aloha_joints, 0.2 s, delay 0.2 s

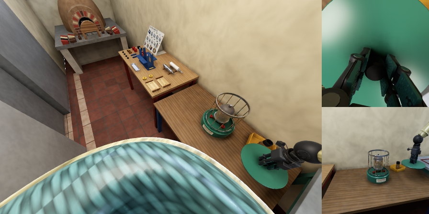R joints 128 41 15 121 -83 -37 48, 596 -328 933, 0 0 -100, 16 -99 0, 29. Torso joints 780. Base. Camera 107 48 1620, 46 40 -79, 66 -75 0
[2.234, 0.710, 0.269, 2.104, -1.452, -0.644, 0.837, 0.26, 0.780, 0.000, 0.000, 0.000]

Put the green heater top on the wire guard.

[2.400, 0.738, 0.313, 2.135, -1.284, -0.789, 0.732, 0.18, 0.780, 0.000, 0.000, 0.000]
